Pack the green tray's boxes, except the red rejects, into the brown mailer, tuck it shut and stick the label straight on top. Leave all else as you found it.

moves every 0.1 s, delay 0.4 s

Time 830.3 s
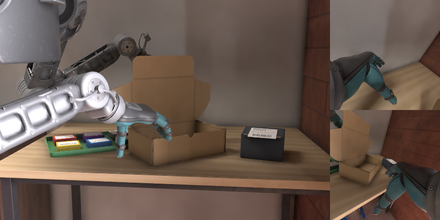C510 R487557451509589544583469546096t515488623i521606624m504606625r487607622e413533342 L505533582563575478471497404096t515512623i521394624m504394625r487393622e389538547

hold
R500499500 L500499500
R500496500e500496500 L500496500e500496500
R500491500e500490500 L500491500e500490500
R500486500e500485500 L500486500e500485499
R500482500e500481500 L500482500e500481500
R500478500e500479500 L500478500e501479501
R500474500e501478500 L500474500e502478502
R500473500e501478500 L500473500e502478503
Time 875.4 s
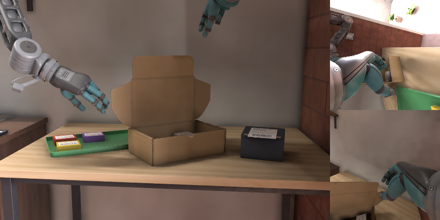C510 R530489513467589530501469595030t515524624i524569625m506569625r490540566e587465395 L447544497547572551421508561070t515496625i524411625m506411625r490460566e373434528

L482516553503519501500
L483516553503519501500
L484515549502518501500
L487513541502515501500
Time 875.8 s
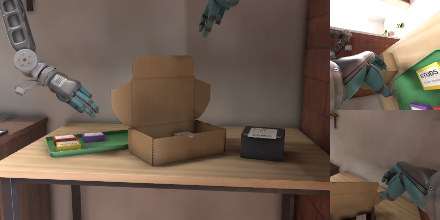C510 R530489513467590530501469595030t515524624i524569625m506569625r490540566e587465395 L439550518559570540441505580070t515496625i524411625m506411625r490460566e376430536

L491509528502511501500e511508509
L495505513
L499501504500502500500
hold
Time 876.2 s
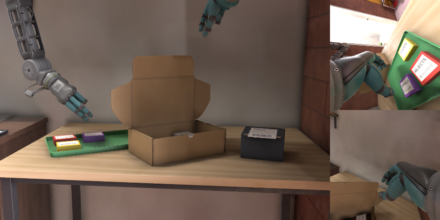C510 R530489513467590530501469595030t515524624i524569625m506569625r490540566e587465395 L433556537567570526462501593070t515496625i524411625m506411625r490460566e381432541

hold
L506509502
L511518503
L516525503
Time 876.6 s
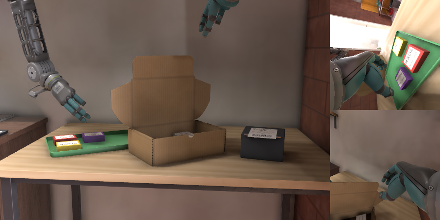C510 R530489513467590530501469595030t515524624i524569625m506569625r490540566e587465395 L432557540568570523468500595070t515496625i524411625m506411625r490460566e382433542

L513526503
L509524502
L504521501
L501519500
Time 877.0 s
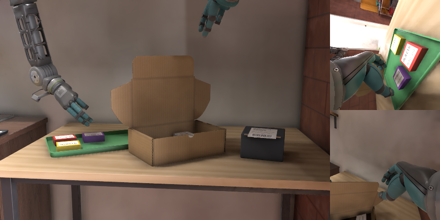C510 R530489513467590530501469595030t515524624i524569625m506569625r490540566e587465395 L436563541568570523467500595070t515496625i524411625m506411625r490460566e386440542

L500517500t500495500i500506500m500506500
L500511500t500489500i500512500m500512500
L500505500t500489500i500512500m500512500
Lt500491500i500505500m500505500
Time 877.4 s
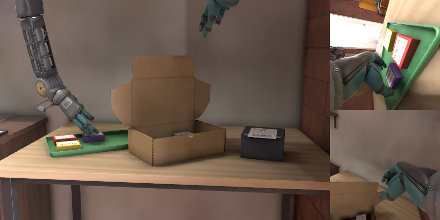C510 R530489513467590530501469595030t515524624i524569625m506569625r490540566e587465395 L438572542568570523467500595070t515496625i524411625m506411625r490460566e391449540

Lt500501500i500501500
Lt501490499i500505500m500505499r500500499
Lt501479497i499510499m500511497r500500497
L500498500t502471494i499514498m500514496
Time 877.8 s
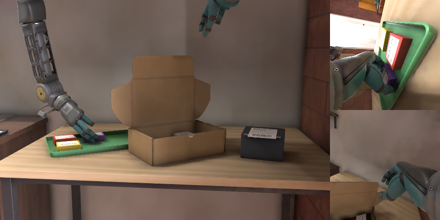C510 R530489513467590530501469595030t515524624i524569625m506569625r490540566e587465395 L438575542568570523467500594053t515488625i523420626m506420626r490460566e393452539

L500487500r500500497
L500473500t502471493i499517497m499517496r500500497
L499457499
L501448495500498500500r500500497
L503449483499493499500t501472494i499515497m500515496r500499497
L506458469498487499500t501475495i499513498m500513497
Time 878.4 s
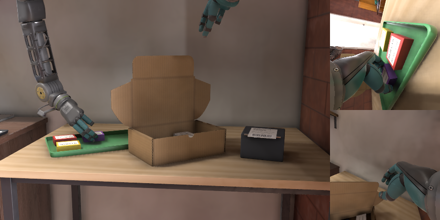C510 R530489513467590530501469595030t515524624i524569625m506569625r490540566e587465395 L438572542568570523467500594049t516485624i524422626m507422625r490460562e390447540

L508471457497483499500t501477496i499511498m500512497r500499498
L509482454497481499500t501480497i499510499m499510498r500499498
L509490453497481499500t501482498i499509499
L509493453497481499500t500483498m499509498r500499499
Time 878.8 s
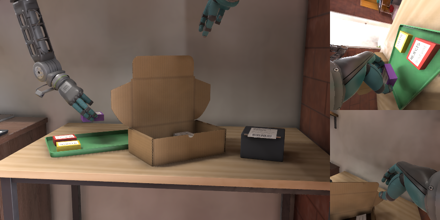C510 R530489513467589530501469595030t515524624i524569625m506569625r490540566e587465395 L438552538566570527461501592048t515486624i524423625m507423625r490459558e379428542

L509493453498481499500m500509498r499499499
L509493453498480499500t501480497e496516484
L510493454497480500500t501478496i500510498m500510497
L513493457497480500500t501477496
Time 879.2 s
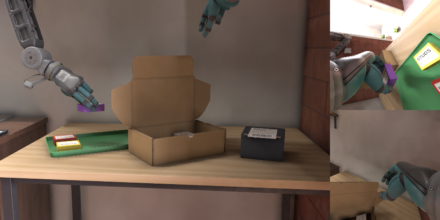C510 R530489513467589530501469595030t515524624i524569625m506569625r490540566e587465395 L442545517556571542436505576049t515487625i523423626m506423626r490458556e376426537

L517494461498481500500t501475495i499511498m500512497
L523496465499481501500t502474495i499512498
L531498472499480501500t502473495m499513497
L537499478499480501500t502474495
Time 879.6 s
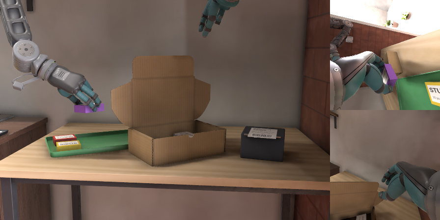C510 R530489513467590530501469595030t515524624i524569625m506569625r490540566e587465395 L446542499543573554417508555049t515487625i524423625m506423625r489457555e374433530

L540500485499480501500t502475495
L541502493499481502500
L540505501500481502500t501476496i499511498m500512497
L539507509501481502500
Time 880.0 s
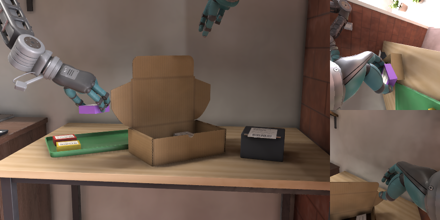C510 R530489513467590530501469595030t515524624i524569625m506569625r490540566e587465395 L455541489528574561406508533049t515486625i524423625m506423625r489457555e375445515

L538508517502480502500
L536509523502480502500t501477496m499511497e529529475
L535510526502480502500
L535510528502481503500
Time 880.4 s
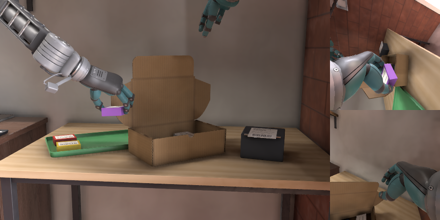C510 R530489513467590530501469595030t515524624i524569625m506569625r490540566e587465395 L472543487506575566400505503049t515487625i524423625m507423625r489457555e381458500

L535510527502481503500m500511497
L534510527502481502500
L531510525502483502500
L527508522502485502500
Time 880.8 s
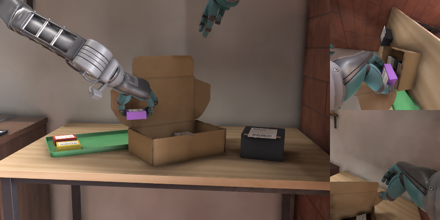C510 R530489513467590530501469595030t515524624i524569625m506569625r490540566e587465395 L484546496487573567402502478049t515487625i524423625m506423625r489457555e394469490

L516505513501491501500
hold
hold
hold
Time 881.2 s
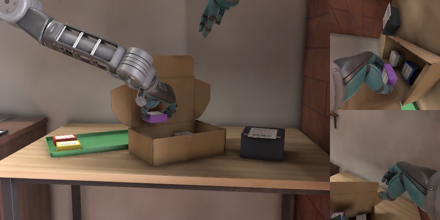C510 R530489513467590530501469595030t515524624i524569625m506569625r490540566e587465395 L496551507467570563411500454049t515487625i524423625m507423625r489457555e411478482

L499513499
L497527498
L496535498
L497534499e515505504
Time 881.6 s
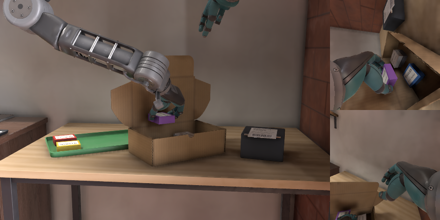C510 R530489513467589530501469595030t515524624i524569625m506569625r490540566e587465395 L499551509464570562414500449049t515487625i524423625m507423625r489457555e413479482

L498529499e514505505
L500522500t501483498i499508499m499509498
L500513499t500494500i500503500m500503500
L500506500t500501500i500499500m500499500
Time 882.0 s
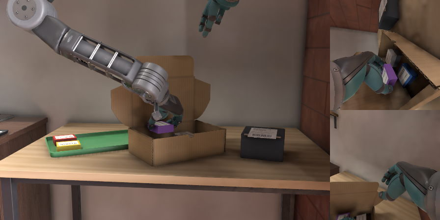C510 R530489513467590530501469595030t515524624i524569625m506569625r490540566e587465395 L498562508464570562414500449049t515487625i524423625m507423625r489457555e418480482

Lt500503500i500497500m500497500
Lt500504500i500495500m500495500
Lt500507500i500490500m500490500r500502504
Lt500505500i500493500m500492500r501501505
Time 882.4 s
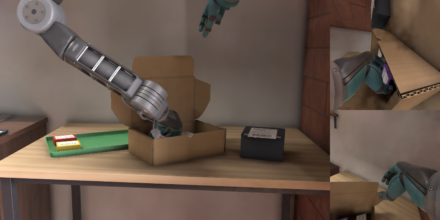C510 R530489513467590530501469595030t515524624i524569625m506569625r490540566e587465395 L498570508464570562414500450051t515488625i524422625m506422626r489457555e421481483

Lt500502500m500496500r500500507
L500493500r500501506
L500481500t500499500r500501505
L499466500
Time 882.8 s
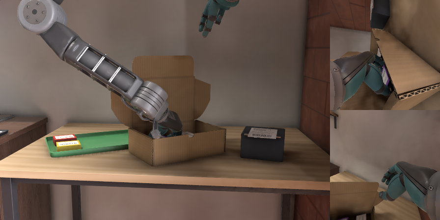C510 R530489513467590530501469595030t515524624i524569625m506569625r490540566e587465395 L498570508464570562414500450064t515494625i524414626m506415626r489458558e421481483

L499453499500501500500
L493454494500505500500t500501500i500498500m500498500
L483467486499512499500e461485511
L473481480499517498500e457482519
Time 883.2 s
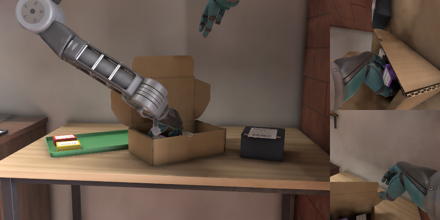C510 R530489513467590530501469595030t515524624i524569625m506569625r490540566e587465395 L498565508464570562414500450067t515494625i524413625m506413626r490459565e417480483

L470488478499519498500t500501500
L471491477498519498500
L472491477498519498500
L471491478498519498500
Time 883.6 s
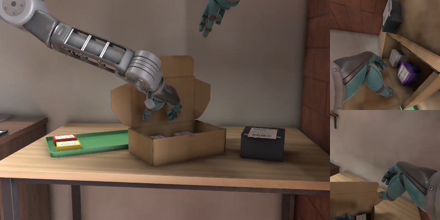C510 R530489513467589530501469595030t515524624i524569625m506569625r490540566e587465395 L492549504474571565407501462069t515495625i524411625m506411626r490459565e402474486

L470491478498519497500
L470492479498519497500
L469493482499519498500
L468495486499520498500
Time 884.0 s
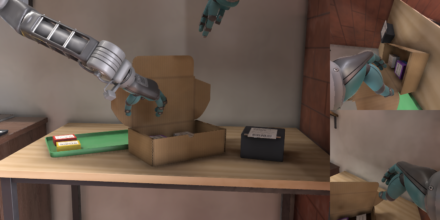C510 R530489513467589530501469595030t515524624i524569625m506569625r490540566e587465395 L481545494494574567401503488069t515495625i524411625m506411626r490459565e388465495

L465497490499520498500
L463500497500519498500
L463503503501519499500
L465507510502519499500
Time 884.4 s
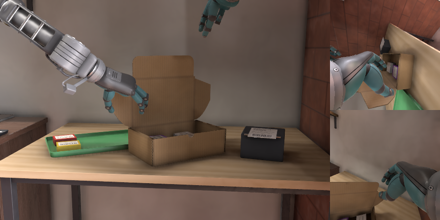C510 R530489513467589530501469595030t515524624i524569625m506569625r490540566e587465395 L470542487515575565401506516069t515495625i524411625m506411626r490459565e379454506

L466510516502519500500
L466512519502519500500
L467512521502519500500
L467513522503519500500
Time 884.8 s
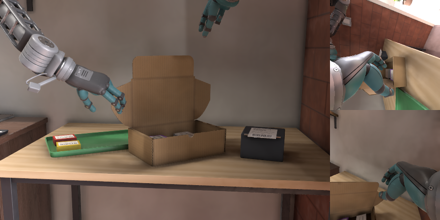C510 R530489513467589530501469595030t515524624i524569625m506569625r490540566e587465395 L457542486532574559408508539069t515495625i524411625m506411626r490459565e374444518

L467513522503519500500
L467513521503519501500
L467513521502519501500
L468513522502519500500
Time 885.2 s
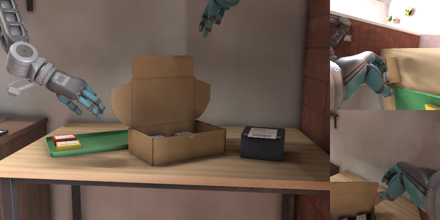C510 R530489513467589530501469595030t515524624i524569625m506569625r490540566e587465395 L443547495549572550424506565069t515495625i524411625m506411626r490459565e374436528

L468513523502519500500
L470512521502519500500
L473510518502517500500e507501510
L481507513502512500500
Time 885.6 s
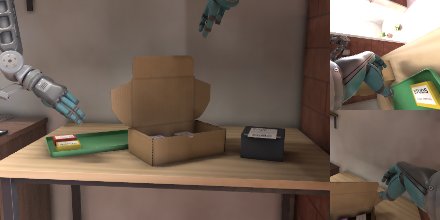C510 R530489513467590530501469595030t515524624i524569625m506569625r490540566e587465395 L431552502559571539442503581069t515495625i524411625m506411626r490459565e376433533

L491504506
hold
hold
hold
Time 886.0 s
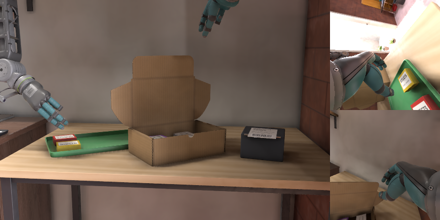C510 R530489513467590530501469595030t515524624i524569625m506569625r490540566e587465395 L419556509567569526464501593069t515495625i524411625m506411626r490459565e378433537

hold
L506508503
L512517505
L516525506
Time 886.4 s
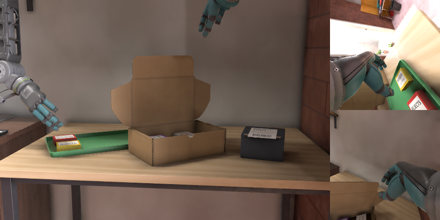C510 R530489513467590530501469595030t515524624i524569625m506569625r490540566e587465395 L418557510568569524466500594069t515495625i524411625m506411626r490459565e378433537

L513526505
L508524504
L504521502
L502519501
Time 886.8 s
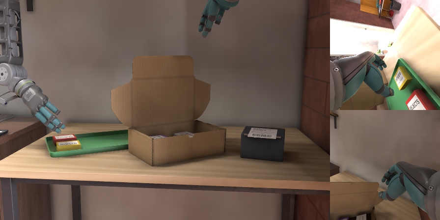C510 R530489513467590530501469595030t515524624i524569625m506569625r490540566e587465395 L421561511568569524466500594069t515495625i524411625m506411626r490459565e380439536

L501517500t500496500i500506500m500506500
L500511500t500490500i500512500m500512500
L499505499t500490500i500512500m500512500
L499501500t500491500i500505500m500505500
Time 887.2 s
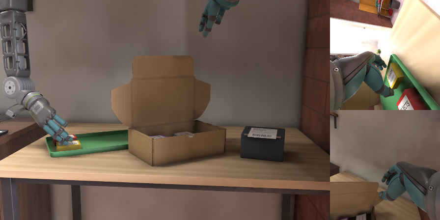C510 R530489513467590530501469595030t515524624i524569625m506569625r490540566e587465395 L424571513568569524466500594069t515495625i524411625m506411626r490459565e385447534

Lt500501500
Lt501490499i499505499m500505498r500500499
Lt502479497i499511499m500511497r500500497
L500498500t502471494i499514498m499514496
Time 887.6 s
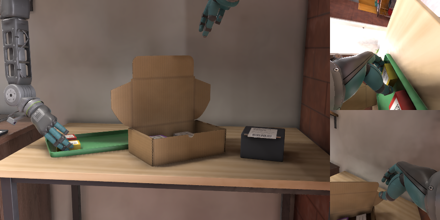C510 R530489513467590530501469595030t515524624i524569625m506569625r490540566e587465395 L424575512568569524466500594053t515488625i524421626m506421626r490459565e386450532

L500487500r500500497
L500473500t502470493i499516497m499516496r500500497
L500458500t502471494i499517497
L503449497499498500500t502472494r500499497
L513449488498493500500t502473494i499515497m500515496r500499497
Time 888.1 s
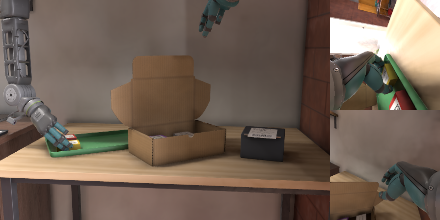C510 R530489513467590530501469595030t515524624i524569625m506569625r490540566e587465395 L425573512568569525466500594049t515486624i524422625m506422625r490459562e385448533

L523456479498488499500t501476495i499513498m500513497
L531469472497484498500t501478496i499511498m500511497r500499498
L533480470497482498500t501480497m500510498r500499498
L535487468497481499500t501481497i499509499
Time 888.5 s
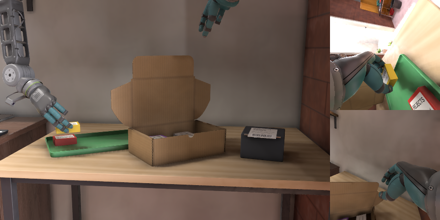C510 R530489513467589530501469595030t515524624i524569625m506569625r490540566e587465395 L428552510565570528460501592048t515487625i524423625m506423625r490458558e378431538

L536490467497480499500t501482497m499509498r500499499e499518486
L536491468496480499500
L536491470497481499500t501480497i499510499m499510498
L537493474497481500500t501476496i499512498m500512497
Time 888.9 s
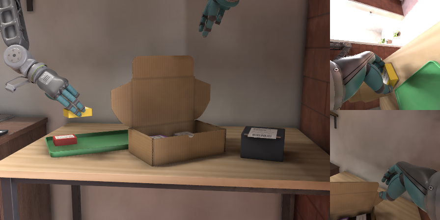C510 R530489513467589530501469595030t515524624i524569625m506569625r490540566e587465395 L439545500559571539441505580049t515487624i524423625m507423625r490457556e375429535

L540495481498480500500t502474496i499513498m500513497
L543498490499480501500
L543500498499481501500t502476496
L542503507500481502500
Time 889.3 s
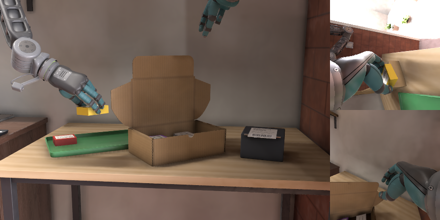C510 R530489513467590530501469595030t515524624i524569625m506569625r490540566e587465395 L453541488547572551421509561049t515487624i524423626m506423626r490457556e375439526

L540505515500481502500t501478496i499511498m499511497
L539506520501480502500t501479496
L537507523501480502500t501480497i499510498m500510497e522529477
L537508524501481502500
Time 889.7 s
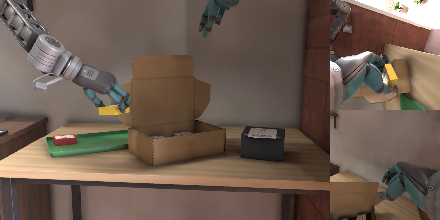C510 R530489513467590530501469595030t515524624i524569625m506569625r490540566e587465395 L470541487530574561407508537049t515487624i524423626m507423626r490457556e378451514

L537508525502481502500t501477496i499511498m500511497
L537507525502481502500t501475496
L538507524501480502500t501474495i499512498m499512497
L538507526501480501500
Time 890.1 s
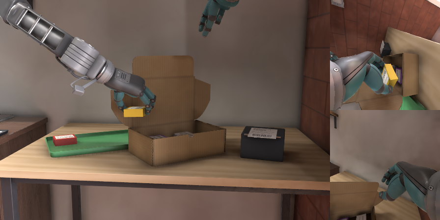C510 R530489513467590530501469595030t515524624i524569625m506569625r490540566e587465395 L485544496510574567401505510049t515488624i524424625m507423625r490457556e386462504

L538507525502481501500t502475496
L537507525502481502500
L536507525501481502500
L533507523501482502500t502477496i499511498m500511497
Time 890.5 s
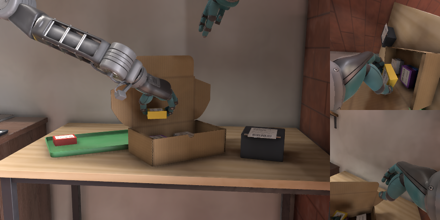C510 R530489513467590530501469595030t515524624i524569625m506569625r490540566e587465395 L501548508487572568402502478049t515487624i524424625m506423625r490457556e401474493

L528505519501485501500
L517503511
L506501504500497500500
hold
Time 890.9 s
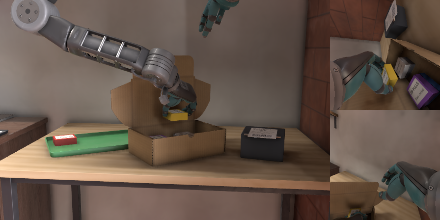C510 R530489513467590530501469595030t515524624i524569625m506569625r490540566e587465395 L513550516469570564410500457049t515487624i524424625m506423625r490457556e421481486

hold
L502510501
L503519502
L503524502e514503506
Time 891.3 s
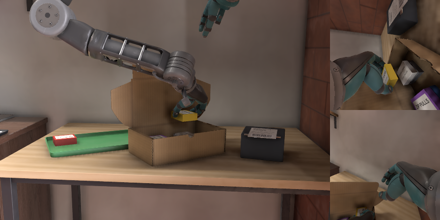C510 R530489513467589530501469595030t515524624i524569625m506569625r490540566e587465395 L516551519464570562414500449049t515487624i524424625m507423625r490457556e428483484

L503522501
L501520501
L500517500500499500500t501483498i499508499m499508498
L500511500t500494500i500503500m500503500
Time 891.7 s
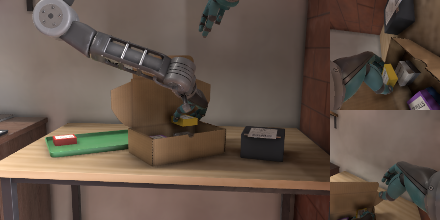C510 R530489513467590530501469595030t515524624i524569625m506569625r490540566e587465395 L518557519464570562414500450049t515487624i524424625m507423625r490457556e431483485

Lt500501500i500499500m500499500
L500502500t500503500i500497500m501497500
Lt501504500i500495500m500495500
Lt501507500i500489500m500489500r500502504
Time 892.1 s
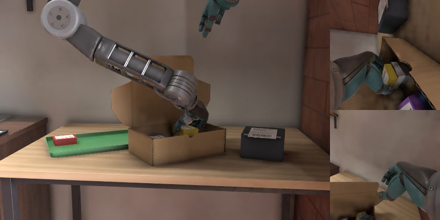C510 R530489513467590530501469595030t515524624i524569625m506569625r490540566e587465395 L518564520463569562414500449050t515488624i524424625m506423625r490457556e436484486

Lt501504500m500492500r500503506
Lt500501500i500495500m500495500r500502507
L499495500r500501506
L499483500
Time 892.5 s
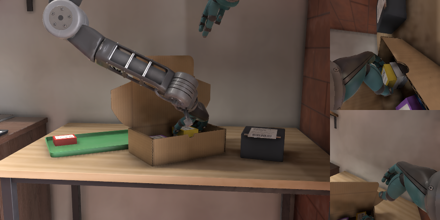C510 R530489513467590530501469595030t515524624i524569625m506569625r490540566e587465395 L518565520463569562414500449061t515493625i524417626m507417626r490457556e436484486

R500501501 L497471498500502500500t500490500i500509500m500510500r500500503
R501504504499499501500 L492464492500505500500t500488500i500511500m500512500
R503508509497498502500 L485465483499509499500t500489500i500511500m500512500e461494502
R505513514496498503500 L477475474499514499500t500490500i500511500m500507500
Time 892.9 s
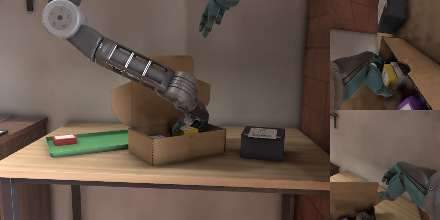C510 R530489513467590530501469595030t515524624i524569625m506569625r490540566e587465395 L518560520463570562414500449067t515494624i524412626m507413626r490460565e434484486

R506516517495497503500 L472486469500518499500t500492500i500506500m500506500
R506517517495497504500 L468492466500520499500t500497500i500505500m500505500
R507517517495497504500 L469492467499520498500t500497500
R506517518494497504500 L469492468499519498500t500495499i499505499m499503499r500500499
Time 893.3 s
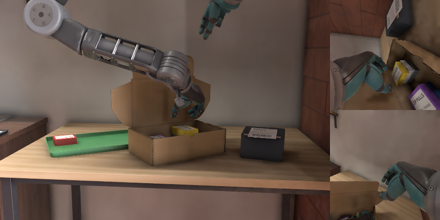C510 R531493517463590525500473596030t515524624i524569625m506569625r490540566e589465399 L511548512474571566407500463038t515480625i524427626m507426626r490459566e419481486

R506517518494497503500 L468492470499519498500t500498500i500501500m500501500r500501500
R506517518495496503500 L467491473499519499500
R506517518495496504500 L466491478499519499500m500499500
R506517519495496504500 L465491483499519500500
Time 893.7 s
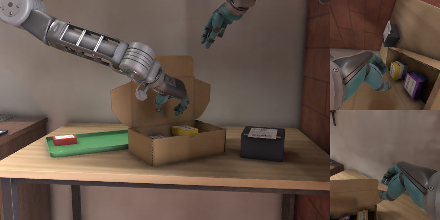C510 R533499523458589518497479598030t515524624i524569625m506569625r490540566e592466408 L501545501492572569401502486030t515476624i524431625m506431625r490459566e401474491

R506516520495496505500 L464491490500519500500r500499500
R505516521495496505500 L462490496500519500500
R505516522494495505500 L461490502499519501500
R505515522494495505500 L459490508499519502500
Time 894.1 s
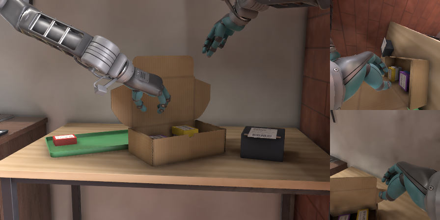C510 R536507531452588507492487599030t515524624i524569625m506569625r490540566e594466418 L486541490514573567401504517030t515476625i524431626m506431625r490460566e387464501

R505515523495495505500 L458490513500519502500
R505515523495495505500 L457490515500520501500
R504514522496495505500 L458490516500519502500
R504512519496495505500 L463491515500516502500
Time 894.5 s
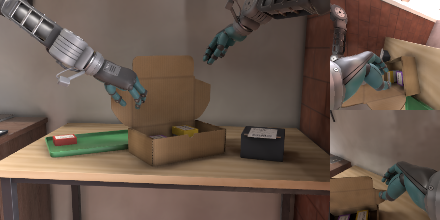C510 R538513539446584497486495599030t515524624i524569625m506569625r490540566e594466430 L471537491530573561410502543030t515476625i524431626m506430625r490459566e377449516

R504510514497496503500 L473493511500512501500
L486497505
R501501502 L496499501500502500500
hold
